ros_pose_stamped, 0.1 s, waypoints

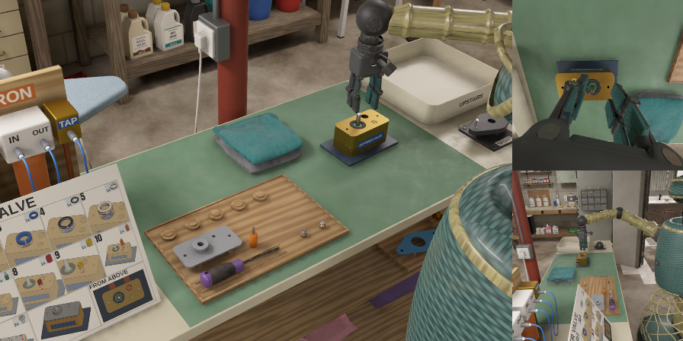R 709 -350 166, 0 -1 -100, 33 94 -1, 40. Base. Camera -243 816 1043, 61 -52 -60, -63 -77 3
pose: {position: {x: 0.7091, y: -0.3502, z: 0.1661}, orientation: {x: 0.169, y: 0.986, z: -0.005, w: 0.003}}
gripper: {position: 0.0403}
base: {forward: 0.0000, left: 0.0000, turn_left: 0.000}

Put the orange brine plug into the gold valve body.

pose: {position: {x: 0.6824, y: -0.2326, z: 0.1696}, orientation: {x: 0.129, y: 0.992, z: -0.002, w: -0.001}}
base: {forward: -0.0005, left: 0.0000, turn_left: 0.000}
